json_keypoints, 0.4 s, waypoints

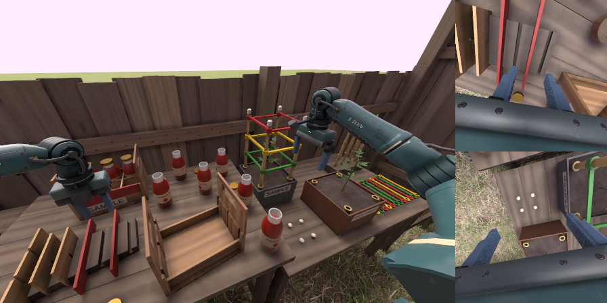R 460 -459 264, -1 0 -100, 100 1 -1, 110. L 534 236 176, 0 0 -100, 19 -98 0, 45. Base. Camera 115 -30 563, 82 -29 -50, -33 -94 0
{"right": {"points": [460.8, -459.2, 383.6, 394.7, -459.2, 264.2, 524.7, -458.6, 263.1]}, "left": {"points": [534.1, 235.8, 296.1, 540.2, 204.3, 176.0, 527.8, 268.4, 176.3]}, "base": [0.0, 0.0, 0.000]}

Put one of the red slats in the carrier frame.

{"right": {"points": [460.8, -459.0, 383.6, 394.8, -459.0, 264.2, 524.8, -458.4, 263.1]}, "left": {"points": [533.6, 236.4, 263.3, 540.2, 204.9, 143.2, 527.7, 269.0, 143.5]}, "base": [-0.3, 0.1, 0.000]}
